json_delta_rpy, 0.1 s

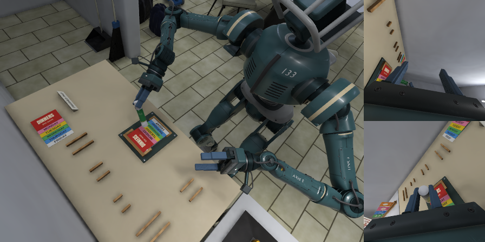R 550 -208 166, 77 34 -54, -7 -80 -60, 23. L 509 117 213, 85 -53 0, 0 0 100, 80. Base. Camera 757 221 797, -41 -37 -84, -80 58 13

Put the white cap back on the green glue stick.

{"right": {"position": {"x": 3.4, "y": -14.1, "z": -2.9}, "rotation": {"roll": -4.4, "pitch": 0.3, "yaw": -0.3}, "grip": 0.01}}
